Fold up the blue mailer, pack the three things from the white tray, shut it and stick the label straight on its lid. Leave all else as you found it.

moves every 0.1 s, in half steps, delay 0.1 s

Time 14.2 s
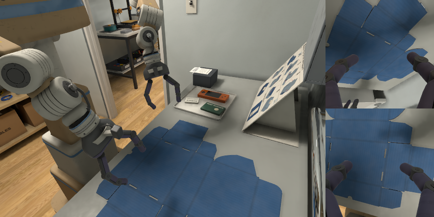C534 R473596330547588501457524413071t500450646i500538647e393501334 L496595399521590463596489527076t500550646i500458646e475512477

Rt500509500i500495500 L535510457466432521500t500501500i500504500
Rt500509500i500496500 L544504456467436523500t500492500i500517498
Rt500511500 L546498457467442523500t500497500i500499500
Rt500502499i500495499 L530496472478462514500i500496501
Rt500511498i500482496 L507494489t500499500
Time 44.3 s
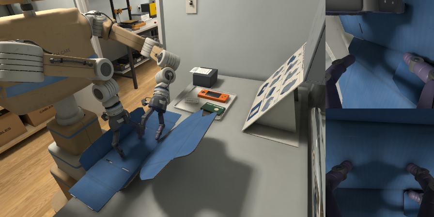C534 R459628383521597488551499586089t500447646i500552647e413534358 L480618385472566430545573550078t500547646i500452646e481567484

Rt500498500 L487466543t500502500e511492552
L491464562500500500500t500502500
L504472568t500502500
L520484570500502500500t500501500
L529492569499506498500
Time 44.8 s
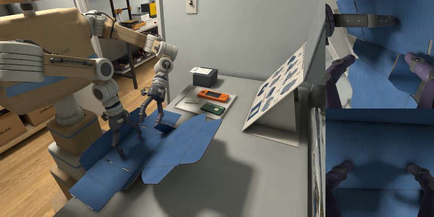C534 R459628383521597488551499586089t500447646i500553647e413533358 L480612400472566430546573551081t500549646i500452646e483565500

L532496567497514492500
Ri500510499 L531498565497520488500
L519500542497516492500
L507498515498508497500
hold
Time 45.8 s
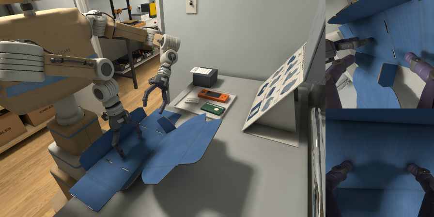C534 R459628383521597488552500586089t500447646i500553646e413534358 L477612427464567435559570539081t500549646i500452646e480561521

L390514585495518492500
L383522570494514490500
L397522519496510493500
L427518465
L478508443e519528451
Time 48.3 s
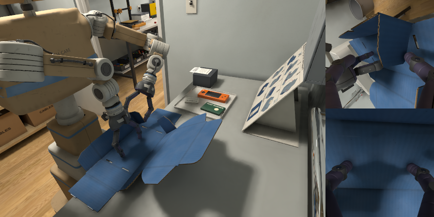C534 R459628383521597488551499586089t500447646i500552647e413534358 L465613416462567436568567530081t500549647i500452646e481565513

Rt500498499 L536494577499498498500
L526490587495492492500
Ri500509499 L519486592490486487500
L509490563492488491500
L501494525
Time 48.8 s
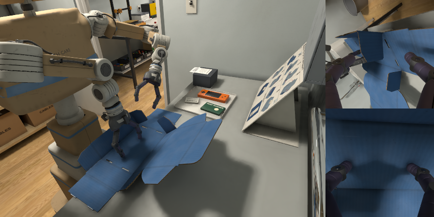C534 R459628383521597488551499586089t500446645i500552646e413534357 L473611436471566430570564532081t500549646i500452646e474558535

Rt500499501
hold
hold
hold
L499500498
Ri500508501
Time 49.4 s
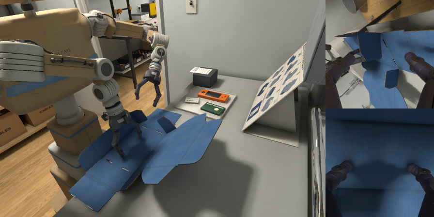C534 R459628383521597488552500586089t500447646i500553646e413534358 L473611436471566430569565532081t500549646i500452646e474558536

hold
L498498501
hold
Rt500499501
Ri500508500 L511506521497498495500t500488499i500512500
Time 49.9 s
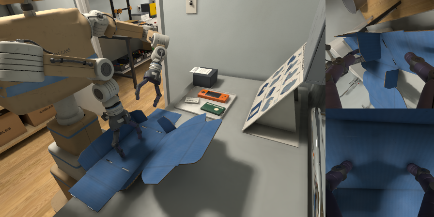C534 R459628383521597488551499586089t500447646i500553647e413534358 L473611437471566430569565532081t500549646i500452646e474558536

L533522560492496486500
L541540578484496482500t500495500i500505500
L536556565481498484500t500494500i500512499
Rt500499500 L523562540482500490500t500498500i500502500
L513564518489500497500t500491499i500512499
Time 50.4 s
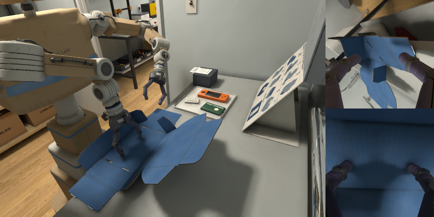C534 R459628383521597488552500586089t500447647i500553647e413534358 L481621450479560423576560527056t500538646i500465646e466556547

L500550496494502501500t500501500i500498500
L488532477t500502500
Rt500499500 L482514467498500501500e506518482
L478502464497500502500
L481482469499502503500
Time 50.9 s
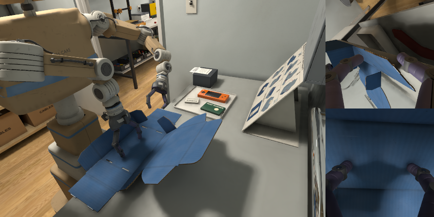C534 R459628383521597488552499586089t500447646i500553647e413533358 L480631447478556420575562522056t500537646i500465646e467562542

Ri500507500 L487460480507500503500
Rt500499500 L498436482512506500500
L504422476515520493500
L509422469513536483500
L508432467506548468500
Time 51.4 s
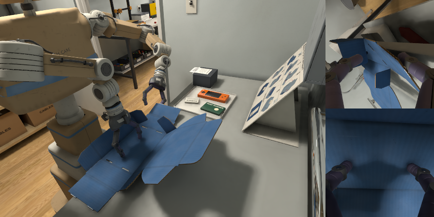C534 R459628383521597488552499586089t500447646i500553646e413534358 L479616440470563428581557517057t500538646i500464646e473558537

L507450470497554457500
L505464474490560450500t500499501
L505476478484562448500
L506484482482564448500
L508488486479564447500
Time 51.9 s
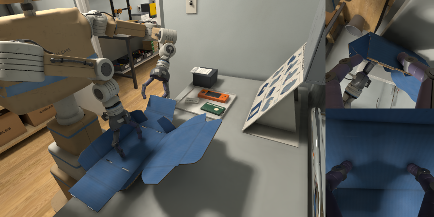C534 R459628383521597488552499586089t500447646i500553646e413534358 L480608435465571438594521472056t500537647i500464646e481554525

L508492486480562449500
L509494485481562446500
L508496486480560444500t500501499
Ri500507501 L509498488481558443500
L509498485481558439500
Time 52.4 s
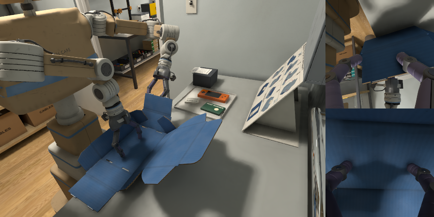C534 R459628383521597488552499586089t500447646i500553646e413533358 L483608432468576444562473427056t500536646i500464646e484550519

L509494480485556438500t500502500
L508492479491554440500
L503486467499560434500
L498478454512566432500t500502500e524454417
L494472445520564433500e523428394
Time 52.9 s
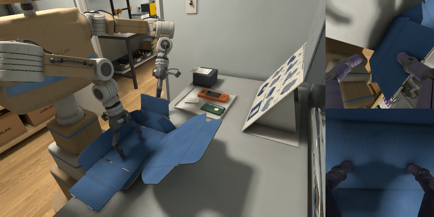C534 R459628383521597488552499586089t500447646i500552647e413533357 L486606425486586451494450414057t500537646i500464646e488544508

L490472450523550446500e513414388
Rt500500501i500507500 L492478468519534462500t500502501e503428418
L495488484510516482500e500458458
L501488502508506490500e500474481
L506470513512506485500e493454478
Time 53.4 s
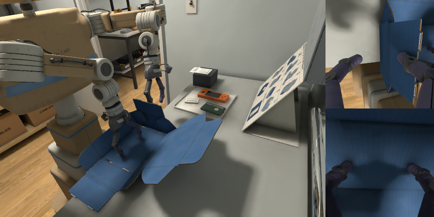C534 R459628383521597488552500586089t500447646i500553647e413533358 L486601417504594467450473418058t500538646i500464646e489529492

Ri500506500 L506456517516506481500e490434476
L501454516516500481500e484430470
L489456502516496483500e480436456
L474462485512496485500t500500499e473442441
L473472479508498490500e474456448
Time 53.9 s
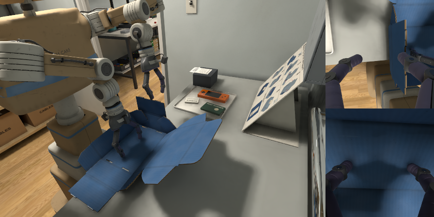C534 R459628383521597488552500586089t500447646i500553646e413533358 L485591419519596479447492416058t500538646i500464646e485513483

Rt500499500 L483486487504498495500t500499500e484476470
hold
Ri500505501
Rt500499500
R496502500t500505500i500493501 L480508475499500498500t500497499i500504500e488492470
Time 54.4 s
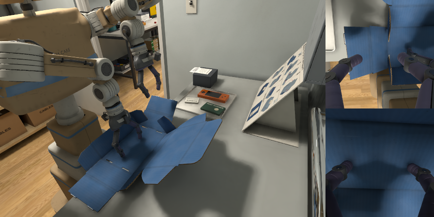C534 R459628383521597488552500586089t500447646i500553646e413533358 L483589418521596481447495415057t500537646i500464646e483509479

R496474500t500517499i500475499 L447528434497502495500t500488498i500517497e463482417
R487442482507494500500t500527498i500459494 L432548413497502492500t500495499i500506499e452496393
R465420451521486499500t500527495i500460490 L442560425499500494500t500486497i500519495
R447422418536478497500t500488501i500517501e409442342 L457578442502498499500t500503501i500494502
R438442400547472492500e367472321 L474590458507498503500
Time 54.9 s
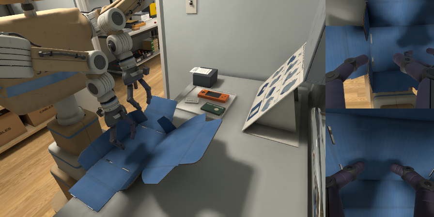C534 R455616377522598498546491588023t500475643i500514641e403523339 L472601402524595480447496415030t500525644i500478644e473513457

R455472431535480492500t500479502e399500384 L489560479505500504500
R479488470i500513500 L496522493
hold
hold
hold
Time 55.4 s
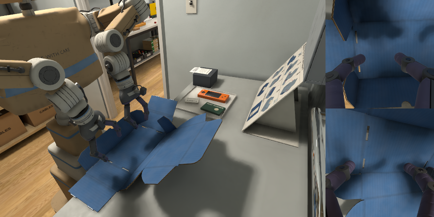C534 R449611366525595519535473590080t500451646i500548647e390523324 L470611398523596483447498415047t500532646i500468647e472518452

hold
R489492486508496497500 L496508498503500501500
R481488465518490491500 L494524494504500502500
R476482423537476477500 L495548492506498501500
R479480386552466463500 L495564492506498501500
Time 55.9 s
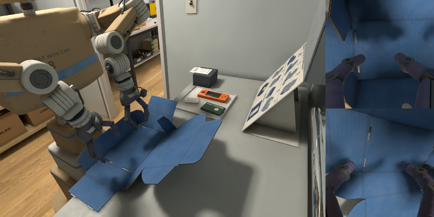C534 R446610361527592529529463588080t500451646i500548647e377526314 L469615396522596485447498415047t500532646i500468647e470522449

R507494387548470460500 L496562493
R541518411534478467500 L498550501
R565536441517486482500 L501532506
R570546454508492490500 L501520506498500501500
R561544462505496492500 L499514503
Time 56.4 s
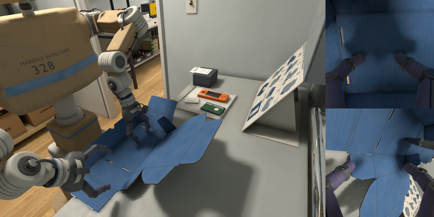C534 R454613338538569562498433575080t500451646i500548647e379540315 L469628395521597487448500415047t500532646i500468646e469530447

R536526478
R515508493
Lt500501501
hold
Lt500502501
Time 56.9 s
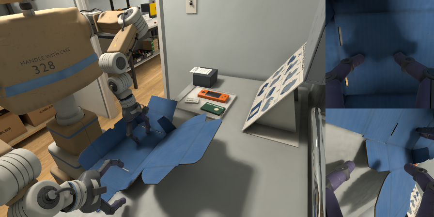C534 R461618334539567564495432573080t500451646i500548647e386545320 L469628395521597487448500415048t500531645i500467646e469531447

hold
R500496504 Li500501502
R500496507 Lt500503501
R500496507
hold
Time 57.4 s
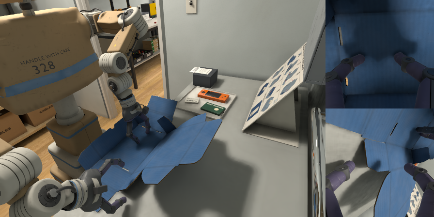C534 R461618334539567564495432574080t500451646i500548647e386545320 L469628395521597487448500415048t500532646i500468646e469531446

Lt500503501
hold
R508500516
R527506547
R523506568501502502500
R487492562503510505500e463486471
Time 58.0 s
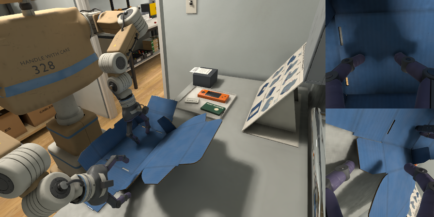C534 R465619344539567564497432573081t500451646i500548647e388546322 L469628395521597487448500415048t500532646i500468646e469531446

R455472549504518507500 Li500500502
R455456552507522507500 Lt500503501
R478452559508522509500
R501460570509522511500
R522474573508520509500
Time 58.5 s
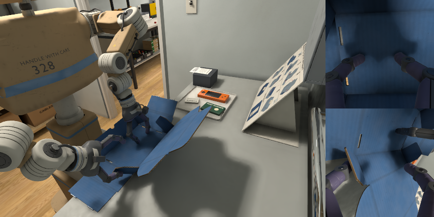C534 R459611356545567559515429569082t500449646i500548647e374541313 L469628395522597488448501414047t500532646i500468647e469531446

R538490573509518506500t500502500
R545506561507512503500t500503500
R545522545503506501500 Lt500504501
R541534531
R536536516 Li500499501
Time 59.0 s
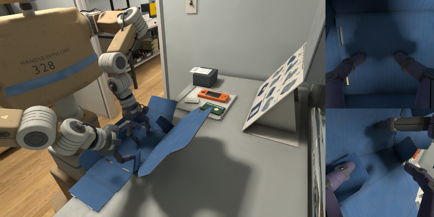C534 R469614370548566558523427564080t500452646i500548647e384546319 L469628395521597488448500414047t500532646i500469647e469531446

R528528506
R514514503
R496494498
R470466490500500500500t500497501
R448446473t500497501e450462458
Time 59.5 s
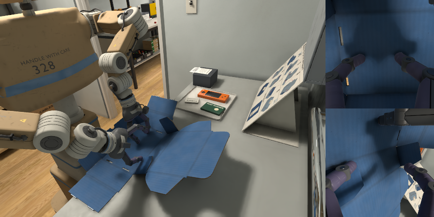C534 R469613369549566557524427564079t500452646i500548647e384547320 L469628395521597487448500414048t500533646i500468646e469531446

R437454452t500497500
R437474436499496498500t500499500 Li500498502
R439490425496490498500
R440498429495482496500
R430500452495478496500 L498512504
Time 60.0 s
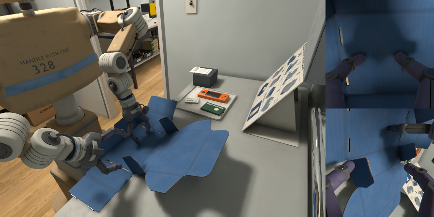C534 R455609353547566559518428567081t500451646i500548647e369541310 L469628395521597487448500414048t500532646i500468647e469531446

R410504483496480498500
R376508516497480499500e420486477
R355514543499480498500
R356516564498482497500 Li500497501
R375520575498484497500
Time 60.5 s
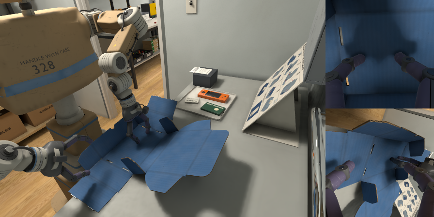C534 R424612358538567564504430571081t500451646i500548647e346539306 L469628395522597487448500414048t500532646i500468647e469531446

R416522581498488497500 Lt500505501
R466520571499492498500
R514512553
R551502525499498498500 Li500497502
R575490489498500497500e561496504
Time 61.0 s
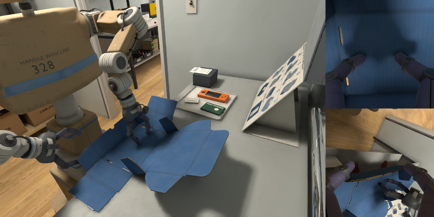C534 R418617372536567565498431572081t500451647i500548647e347543306 L469628395521597487448500414048t500533646i500468646e469531447

R587478477498500497500e563486506
R587472493498500497500e567486510
R581472525497500495500t500501499e568496514
R565484556497500495500e568504519
R544498574e563512522
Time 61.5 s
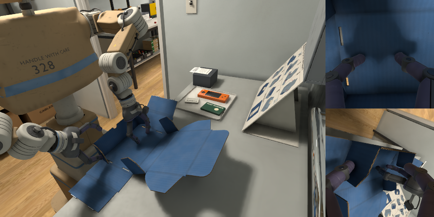C534 R438612374537567564496432573081t500450646i500548647e365541309 L469628395521597487448500414048t500533646i500468646e469531447

R520508577 Li500496502
R500516568499502498500
R485524556
R483524541
R489514521
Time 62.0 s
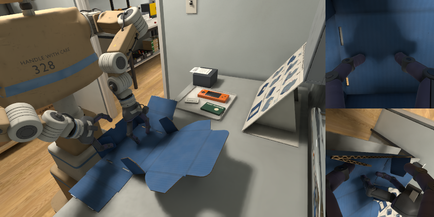C534 R439617390539567563496433574080t500451645i500548647e373547313 L469628395521597487448500414048t500533646i500468647e469531446

Rt500501501
Rt500500501
Li500495502
hold
Rt500498501i500502500
R504490488t500485500i500513500
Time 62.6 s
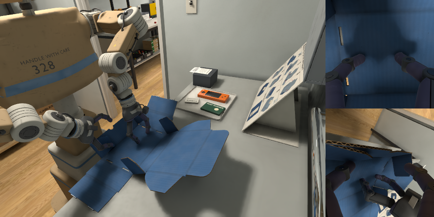C534 R439617390539567563495433574080t500452646i500548647e373547313 L469628395521597487448500414048t500533646i500468647e469531446

R516472462503498501500t500469498i500525500
R513464438t500459487i500534493 Lt500505501
R494470430t500463480i500538484
R473478427t500476482i500531482
R460486428t500489491e442474479
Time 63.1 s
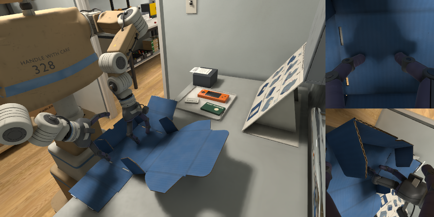C534 R439611375539567564495432574126t500407634i500594635e364542309 L469628395521597487448500414048t500533646i500468647e469531446

R456488438502502503500t500491493
R462486458504506507500t500494494 Li500494502
R475482475512522523500
R490476487524542542500
R504480495530554552500
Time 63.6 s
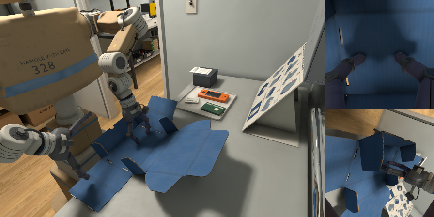C534 R431607364539567564517427566126t500399627i500602629e353538306 L469628395522597487448500414048t500532646i500468647e469531447

R512490497532556555500
R520502497531554554500
R524512497533556553500
R525522494531552549500
R524528492527550547500e526518507
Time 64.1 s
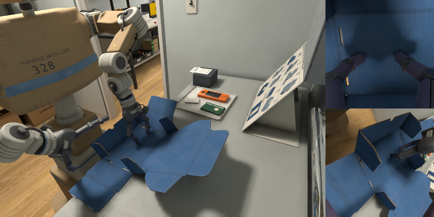C534 R435608363538567564571435526126t500399627i500603629e357542307 L469628395521597487448500414048t500533646i500468647e469531446

R525532491524544542500e531518509
R525534487519536535500
R526542477517530532500
R526548465516526530500 Li500493502
R523554462517526532500
